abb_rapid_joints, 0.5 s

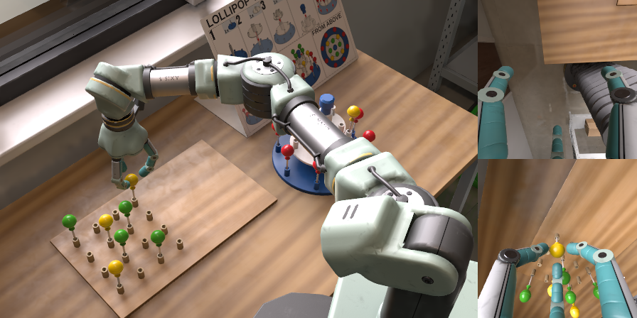R joints 83 50 -88 68 -125 103 14, 574 -416 871, -1 0 -100, -89 46 0, 34, tips 0 -25 146, 21 13 146, -22 13 146. L joints 115 41 -89 113 -108 122 -58, 415 181 1103, 0 0 -100, 0 -100 0, 142, tips 0 82 147, 71 -41 147, -71 -41 147. Torso joints 339. Base. Camera 87 348 1887, 21 -64 -74, -95 -31 0
T_ROB_R: MoveAbsJ [83.4,49.5,-88.2,68.1,-125.1,103.3,13.6], vmax, fine, tool0;
T_ROB_R: g_MoveTo 34.0;
T_ROB_R: Set_thumb [0.0,-24.7,146.5];
T_ROB_R: Set_index [21.4,12.8,146.4];
T_ROB_R: Set_middle [-22.0,12.6,146.4];
T_ROB_L: MoveAbsJ [114.9,41.4,-88.8,113.1,-108.0,122.1,-58.4], vmax, fine, tool0;
T_ROB_L: g_MoveTo 142.1;
T_ROB_L: Set_thumb [0.0,82.0,146.6];
T_ROB_L: Set_index [71.1,-41.0,146.5];
T_ROB_L: Set_middle [-71.1,-41.0,146.5];
Set_torso [338.8];
Set_base [0.0,0.0,0.0];

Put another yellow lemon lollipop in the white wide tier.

T_ROB_R: MoveAbsJ [81.2,49.5,-87.5,67.7,-124.8,100.7,14.0], vmax, fine, tool0;
T_ROB_R: g_MoveTo 23.9;
T_ROB_R: Set_thumb [0.0,-19.7,146.4];
T_ROB_R: Set_index [17.4,9.8,146.4];
T_ROB_R: Set_middle [-18.0,10.6,146.4];
